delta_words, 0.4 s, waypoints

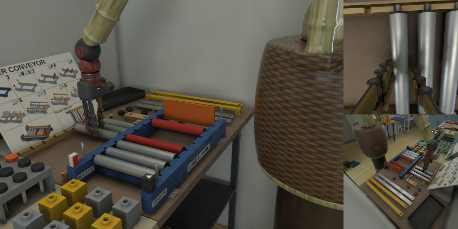R -277 444 1016, 0 100 0, 49 0 87, 29. Base. Camera 487, -1 36 93, 100 2 0

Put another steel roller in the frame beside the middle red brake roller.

R right 26 up 54 near 12 tipaway 0 close 29 B500500500
